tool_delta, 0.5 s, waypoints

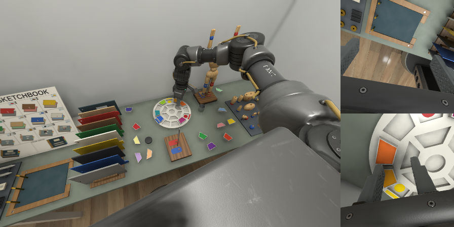R 60 583 532, 0 100 1, -38 0 -93, 41. L -569 329 109, 0 100 0, 91 0 42, 110. Base. Head -25 53. Camera 638, 0 80 60, 100 0 0

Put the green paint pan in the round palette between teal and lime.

R659633499499500519500 L500500500500500500500 B500500500
